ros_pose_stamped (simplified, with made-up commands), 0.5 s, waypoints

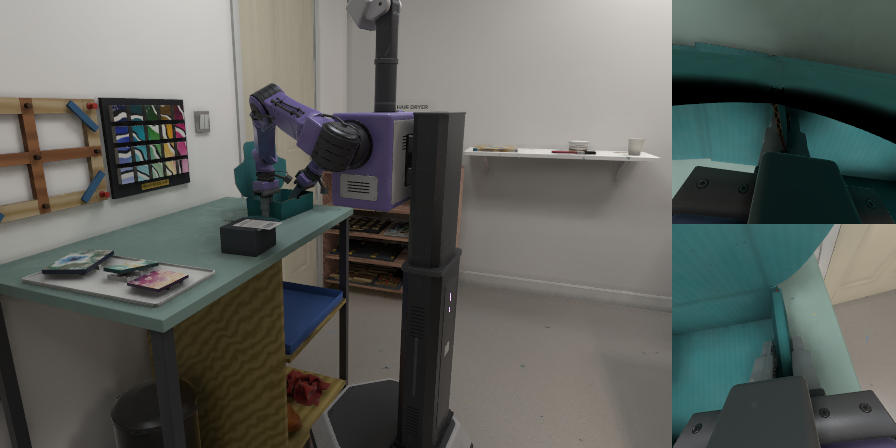R 541 -245 39, 65 2 -76, 5 -100 2, 21. L 520 -48 15, 0 1 -100, 1 -100 -1, 7. Base. Camera -459 1162 383, 48 -84 -26, -87 -50 0
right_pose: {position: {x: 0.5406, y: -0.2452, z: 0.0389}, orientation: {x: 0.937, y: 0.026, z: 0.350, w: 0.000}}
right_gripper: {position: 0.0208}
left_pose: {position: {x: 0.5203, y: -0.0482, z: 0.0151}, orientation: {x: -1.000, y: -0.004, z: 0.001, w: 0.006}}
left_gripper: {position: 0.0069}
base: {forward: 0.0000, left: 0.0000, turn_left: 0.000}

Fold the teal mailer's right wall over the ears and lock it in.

right_pose: {position: {x: 0.5407, y: -0.2493, z: 0.0116}, orientation: {x: 0.939, y: 0.028, z: 0.341, w: 0.019}}
right_gripper: {position: 0.0330}
left_pose: {position: {x: 0.5206, y: -0.0504, z: 0.0099}, orientation: {x: -1.000, y: -0.003, z: 0.003, w: 0.004}}
left_gripper: {position: 0.0000}
